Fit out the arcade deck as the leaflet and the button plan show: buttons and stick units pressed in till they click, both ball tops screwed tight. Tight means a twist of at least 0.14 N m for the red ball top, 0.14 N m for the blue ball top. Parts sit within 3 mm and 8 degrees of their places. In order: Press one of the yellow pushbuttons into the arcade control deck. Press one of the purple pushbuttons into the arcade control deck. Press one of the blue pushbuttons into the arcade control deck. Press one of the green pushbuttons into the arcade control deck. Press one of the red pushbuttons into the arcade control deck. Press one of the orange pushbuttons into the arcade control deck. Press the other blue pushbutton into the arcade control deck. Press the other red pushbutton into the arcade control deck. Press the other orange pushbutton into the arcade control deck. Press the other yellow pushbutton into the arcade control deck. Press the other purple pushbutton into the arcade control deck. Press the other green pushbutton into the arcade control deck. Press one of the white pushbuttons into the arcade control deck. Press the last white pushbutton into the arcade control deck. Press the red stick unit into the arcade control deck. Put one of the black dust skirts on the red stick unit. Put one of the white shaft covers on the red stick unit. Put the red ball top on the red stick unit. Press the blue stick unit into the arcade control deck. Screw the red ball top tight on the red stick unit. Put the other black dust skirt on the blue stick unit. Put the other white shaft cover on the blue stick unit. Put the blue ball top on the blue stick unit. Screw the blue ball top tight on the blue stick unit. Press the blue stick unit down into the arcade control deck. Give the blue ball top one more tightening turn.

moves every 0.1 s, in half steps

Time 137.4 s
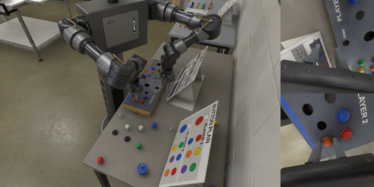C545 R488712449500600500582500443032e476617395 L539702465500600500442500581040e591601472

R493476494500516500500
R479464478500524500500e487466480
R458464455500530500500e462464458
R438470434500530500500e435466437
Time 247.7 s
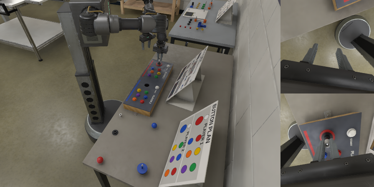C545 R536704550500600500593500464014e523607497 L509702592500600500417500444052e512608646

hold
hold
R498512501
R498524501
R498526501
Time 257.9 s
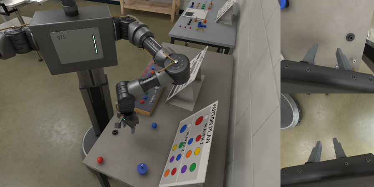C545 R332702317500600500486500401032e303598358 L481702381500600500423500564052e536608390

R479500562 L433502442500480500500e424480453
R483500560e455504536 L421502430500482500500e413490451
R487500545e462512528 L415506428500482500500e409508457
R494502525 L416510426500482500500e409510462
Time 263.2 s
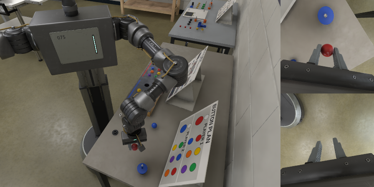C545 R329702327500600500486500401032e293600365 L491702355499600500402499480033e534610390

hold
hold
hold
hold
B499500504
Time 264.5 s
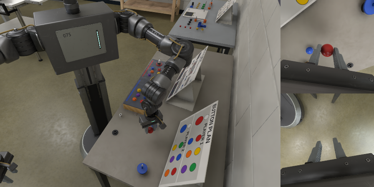C545 R360702318500600500508500400032e315600349 L513702382500600500409500458033e546610423

R501498502 L501498502 B483499569
B482499575
B480499580
L501500502 B480498583
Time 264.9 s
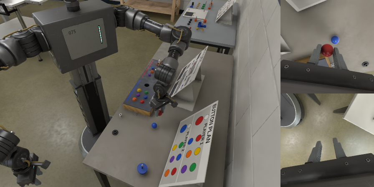C545 R392702317500600500530500405032e340600337 L527702413500600500421500439033e550610458

B479498585
R501498502 B479498586
B478498586
L498498501 B479498585
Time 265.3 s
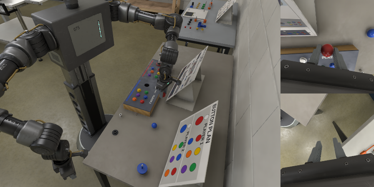C545 R427702325500600500553500415032e372600331 L534702451500600500438500421033e545610500

B479498585
B480498582
B481498579
B481498576
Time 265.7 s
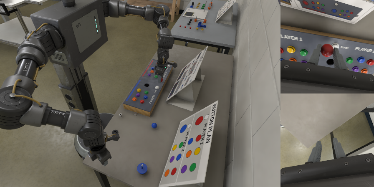C545 R458702339500600500571500430032e403600332 L532702487500600500459500409033e531610539

B483499571
R497500499 B484499565
B486499559
B487499554
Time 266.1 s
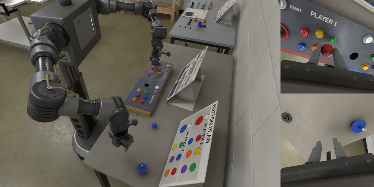C545 R478702355500600500583500444032e427600339 L524702515500600500476500403033e513610566

L499500498 B489499546
L501500497 B490499539
R497500499 B493499530
B495499522
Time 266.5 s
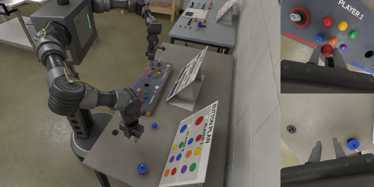C545 R488702366500600500588500453032e440600345 L518702529500600500486500401033e500610581

R498502496 L500498496 B497499513
R498502496 L500500496
hold
R499500498
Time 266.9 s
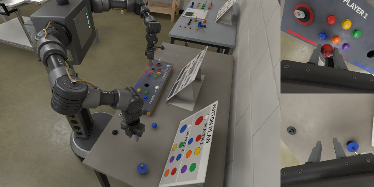C545 R489702367500600500589500454032e442600346 L517702530500600500488500401033e497610583

L500500500500502500500
hold
hold
hold
hold
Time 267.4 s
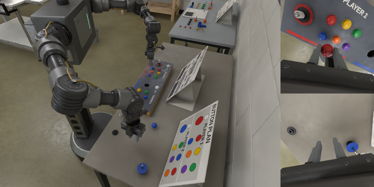C545 R490702367500600500589500454032e443600346 L517702531500600500487500401033e497610583

R504498485 B500500500
R511496466
R520492441
R527492422
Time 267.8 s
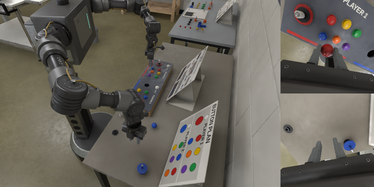C545 R492701362500600500589500454032e442600346 L517702531500600500487500401033e497610583

R533492407
R535498401
R533506407
R527514418
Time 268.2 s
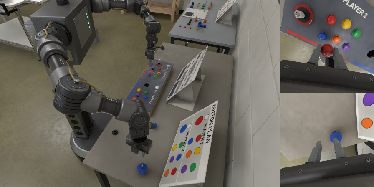C545 R498701344500600500589500454032e445601347 L517702531500600500487500401033e497610583

R519520445
R511524466
hold
R500508496
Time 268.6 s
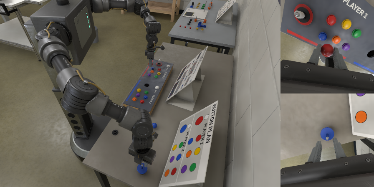C545 R500705336500600500589500454032e449604350 L517702531500600500487500401033e497610583

R500500500
hold
hold
R502524504
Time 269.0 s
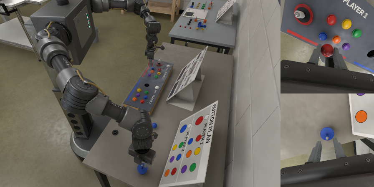C545 R500705336500600500589500454032e449604350 L517702531500600500487500401033e497610583

R502548505e515524513
R500562504
R501554502
R500540500
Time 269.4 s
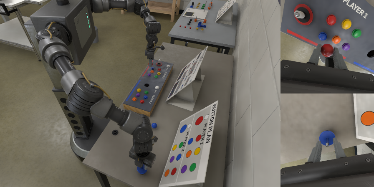C545 R501714336500600500589500454032e451610353 L517702531500600500487500401033e497610583

R501528502
R498516501
R500508500
hold
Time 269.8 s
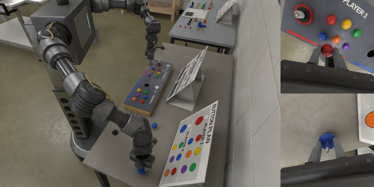C545 R501718336500600500589500454032e452613354 L517702531500600500487500401033e497610583

R500502500
hold
R498500501500500500468
hold
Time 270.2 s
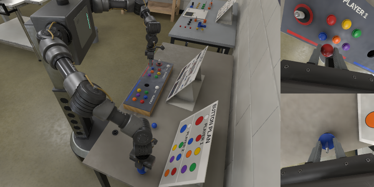C545 R501719336500600500589500454032e452613354 L517702531500600500487500401033e497610583

hold
hold
hold
hold
hold
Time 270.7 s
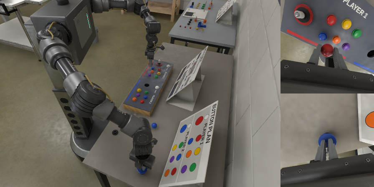C545 R501719337500600500589500454008e452613354 L517702531500600500487500401033e497610583

hold
R500480504 L502482504500498500500
R501458513500498500500 L508464508500496500500e503466503
R503438542 L524452524500494500500e501446513
R502434574500498500500 L539456544500492500500e498452521
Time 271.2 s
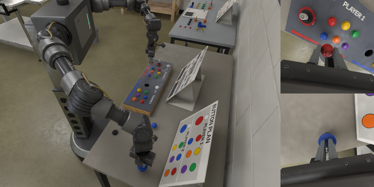C545 R501713339500600500589500455008e450608352 L519697532500600500489500401033e497605584

R503438604 L556474562500492500500e494472527
R504450617501498502500 L566496569500492500500e493492523
R508462626501498502500e518474512 L562514565500494500500e497504512
R508472626501496502500e529482520 L555518554500494500500e497510508
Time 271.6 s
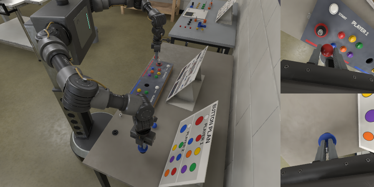C545 R502703360500600499590500456008e450602351 L530695544499600500494500400033e496602588

R508474626e536482528 L539514538501494497500e500508504
R503480624 L525512526e502504499
R506480627502498499500 L513506514e502502499
R506482627 L505502506500500500500
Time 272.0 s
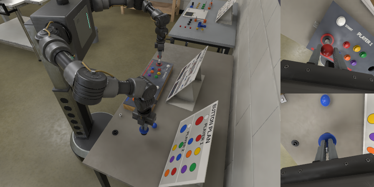C545 R503698384500600500590500457008e458599357 L536697550500600500497500400033e496603588

R506484627
R507484628501498502500 L500498500
R506488627
R505490629500496500500e563496577
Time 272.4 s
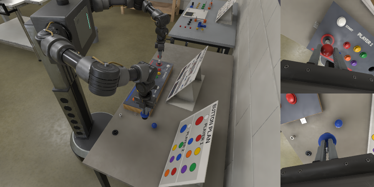C545 R505696408500600500591500458008e469599367 L536697550500600500497500400033e496603588

R505490625
R507488628
R507490628502498499500
R506494627
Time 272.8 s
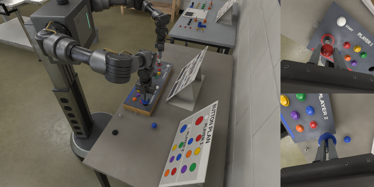C545 R506694432500600500592500460008e480599384 L536697550500600500497500400033e496603588

R506496627501498502500e546502604 Le502500499
R506496627500498500500e543500610
R507498628500496500500e539502616
R506502627
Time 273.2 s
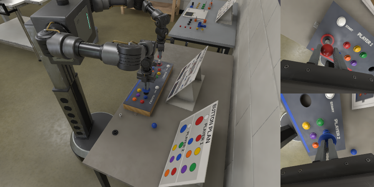C545 R507694456500600500592500461008e488600404 L536697550500600500497500400033e496603588

R505508625e522502619
R505514614502498499500e516496613
R504520597e509504599
R504528577e504516582
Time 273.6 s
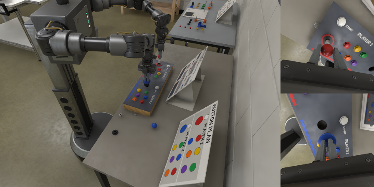C545 R508696478500600500593500463008e491600426 L536697550500600500497500400033e496602588

R500532550500498500500e498524554
R501528528
R500518509
hold
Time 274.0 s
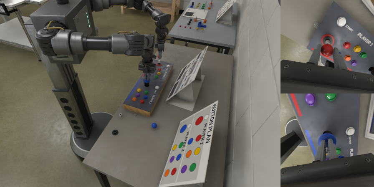C545 R509702485500600500593500463008e491605434 L536697550500600500497500400033e496602588

hold
R500498500
hold
L500502500
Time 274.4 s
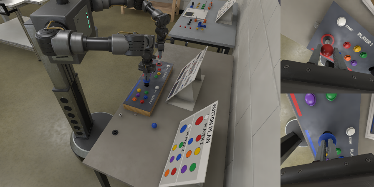C545 R509702485500600500593500463008e491605434 L536697550500600500497500400033e496602588

L501508497
L500514496
L498514496
L499514498
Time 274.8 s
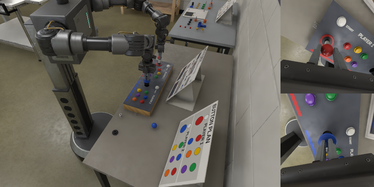C545 R509702485500600500593500463008e491605434 L536700549500600500497500400033e496604587

L500512500
L500512500
L500510500
hold
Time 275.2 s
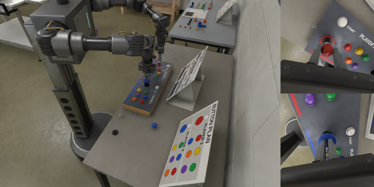C545 R509702485500600500593500463008e491605434 L536702549500600500497500400033e496605587

hold
L499502498500544500500
L499502498500590500500
L499502498500620500500
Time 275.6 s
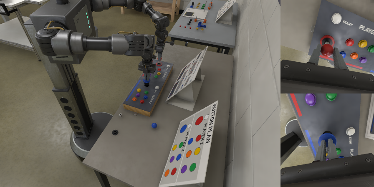C545 R509702485500600500593500463008e491605434 L536702549500600500463500407033e497604586

L499502498500624500500
L500502500500624500500e504472489
L500502500500624500500
L500502500500624500500
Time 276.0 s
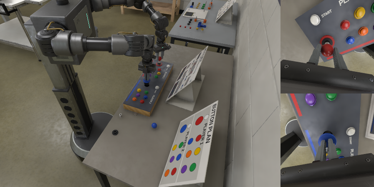C545 R509702485500600500593500464008e491605434 L536702549500600500407500463033e497599584

L500502500500622500500
L500502500500624500500e501494497
L498502501500622500500
L500502500500622500500e500506504
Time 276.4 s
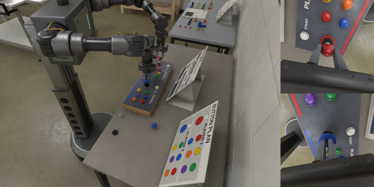C545 R509702485500600500593500463008e491605434 L536702549500600500409501542033e498597583

L500502500500622500500
L500502500500624500500e501504502
L500502500500622500500e501504502
L500502500500622500500
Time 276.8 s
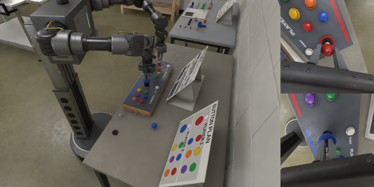C545 R509702485500600500593500463008e491605434 L535702549500600499467501594033e498597584

L500504500500622500500e499506498
L500504500502624499500e500506500
L501504502500624500500e501504502
L501504502500624500500e501504502
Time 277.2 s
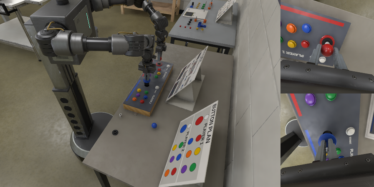C545 R509701485500600500593500463008e491605434 L536702549500600499546501589033e498597584

L501504502500624500500
L500502500502624499500e502502499
L500504500502624499500e502502499
L500504500500624500500e501504502
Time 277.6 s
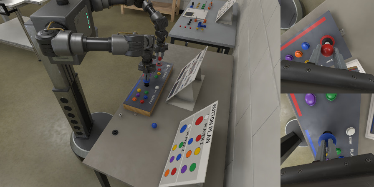C545 R509702485500600500593500463008e491605434 L536702549500600500596500528033e498597583

L500504500500624500500e501502502
L500504500500622500500
L500504500500616500500
L500504500500588500500
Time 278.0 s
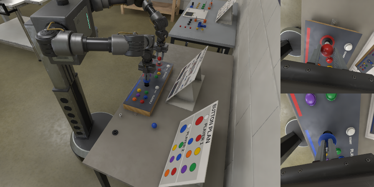C545 R509701485500600500593500463008e491605434 L536702549500600500588500453033e498596582

L500504500500556500500
L500504500500526500500
hold
hold
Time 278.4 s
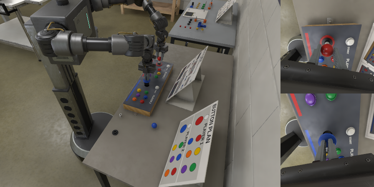C545 R509702485500600500593500463008e491605434 L536702549500600500579500438033e498594581

hold
L500504500500500500514
L500504500500500500513
hold
hold
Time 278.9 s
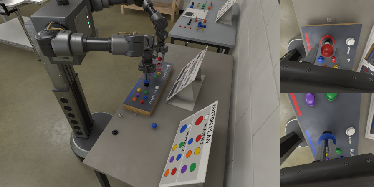C545 R509702485500600500593500463008e491605434 L536703549499600500578500438046e498595581

L501498502
hold
L500498500499474498500
L500498500500432500500
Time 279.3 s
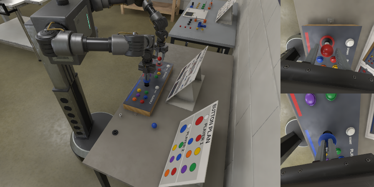C545 R509702485500600500593500463008e491605434 L536702549500600500584500446046e498595581

L498498501500394500500
L497498499500378500500
L499498498500376500500
L499500498500378500500
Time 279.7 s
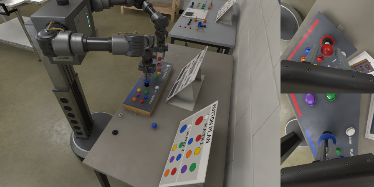C545 R509702485500600500593500463008e491605434 L536702549500600500598500520046e497599585

L500498500500376500500
L498500501502376499500
L498500501500376500500
L499502498500376500500
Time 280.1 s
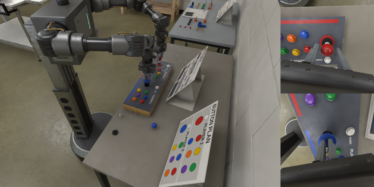C545 R509702485500600500593500463008e491605434 L536702549500600500552500585046e496605587

L500500500500376500500
L500500500500376500500
L498500501500376500500e499508503
L500500500500378500500e503498497
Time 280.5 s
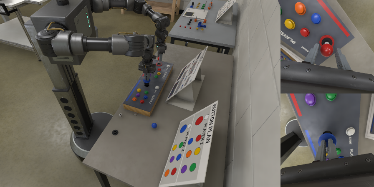C545 R509702485500600500593500463008e491605434 L536702550500600500474500597046e496609588

L499498498500376500500e503494497
L497500499500376500500e502502499
L498500501500376500500e502498499
L500500500500376500500e501492497
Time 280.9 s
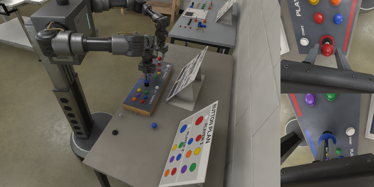C545 R509702485500600500593500463008e491605434 L536702549500600500412500548046e496609588

L500500500500376500500
L499498498500376500500e503498497
L500500500500376500500
L500498500500376500500e500498500
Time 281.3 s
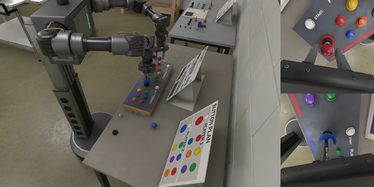C545 R509702485500600500593500463008e491605434 L536702549500600500405500469046e496608588

L498500501500376500500e502504499
L498498501500376500500e500494500
L498500501500394500500
L500500500500426500500
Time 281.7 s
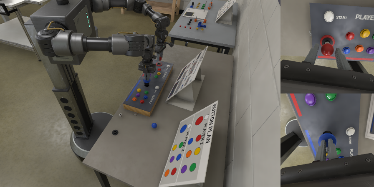C545 R509702485500600500593500463008e491605434 L536702549500600500452500412046e496608588

L500502500500460500500
hold
hold
hold
L500498500500500500460
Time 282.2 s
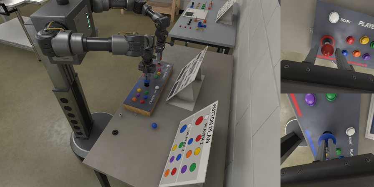C545 R509702485500600500593500463008e491605434 L536702549500600500462500408046e496610588

L500498500500500500460
L500498500500500500460
L500500500500500500490
L500500500500524500490e500490500
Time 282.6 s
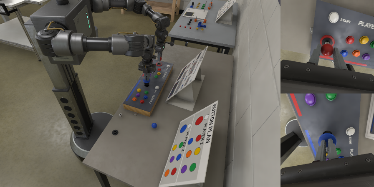C545 R509702485500600500593500463008e491605434 L536702549500600500462500408033e496610588

L500500500500570500490
L500502500500608500500
L500502500500624500500e507472490
L500504500500626500500
